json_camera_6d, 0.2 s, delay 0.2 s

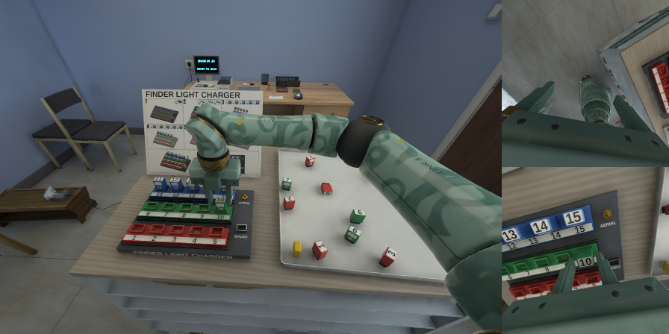R -82 86 508, 0 78 62, 100 4 -4, 39. L -457 156 187, 0 78 62, 75 -41 52, 110. Base. Head -21 39. Camera 470, 0 -78 -62
{"right": {"position": [-0.082, 0.086, 0.508], "rotation": [0.061, -0.623, 0.780, 0.998, 0.041, -0.045], "gripper": 0.039}, "left": {"position": [-0.457, 0.156, 0.187], "rotation": [-0.659, -0.467, 0.590, 0.752, -0.408, 0.517], "gripper": 0.110}, "base": [0.000, 0.000, 0.000], "head": [-0.371, 0.674]}

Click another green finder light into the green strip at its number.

{"right": {"position": [-0.024, 0.047, 0.474], "rotation": [0.352, -0.586, 0.730, 0.936, 0.224, -0.271], "gripper": 0.042}, "left": {"position": [-0.457, 0.156, 0.186], "rotation": [-0.659, -0.468, 0.590, 0.752, -0.408, 0.517], "gripper": 0.110}, "base": [0.000, 0.000, 0.000], "head": [-0.371, 0.674]}
